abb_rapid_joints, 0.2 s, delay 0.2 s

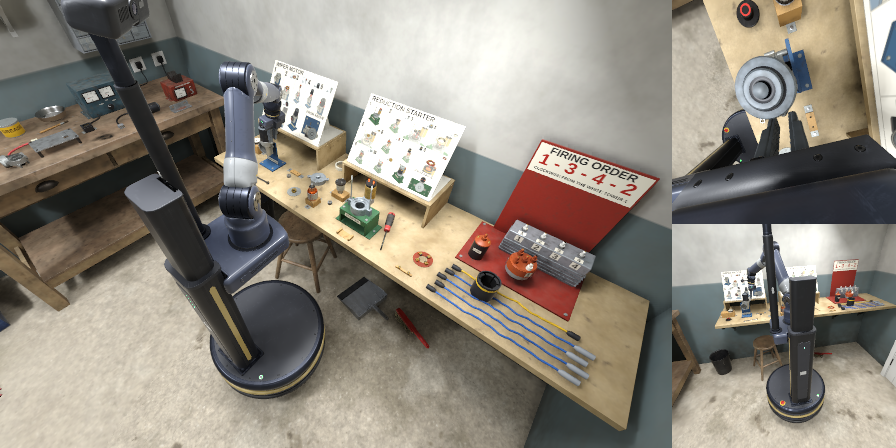R joints -33 37 77 11 61 -60, 471 311 1016, -1 20 -98, 100 -3 -2, 16. Torso joints 536. Base. Camera -321 -719 1771, 53 44 -73, 63 -77 0
MoveAbsJ [-32.7,37.2,76.8,11.4,60.9,-60.4], vmax, fine, tool0;
g_MoveTo 15.7;
Set_torso [536.0];
Set_base [0.0,0.0,0.0];

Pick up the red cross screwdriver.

MoveAbsJ [-25.0,29.1,79.1,12.3,66.7,-63.6], vmax, fine, tool0;
g_MoveTo 22.7;
Set_base [0.0,-0.1,0.0];
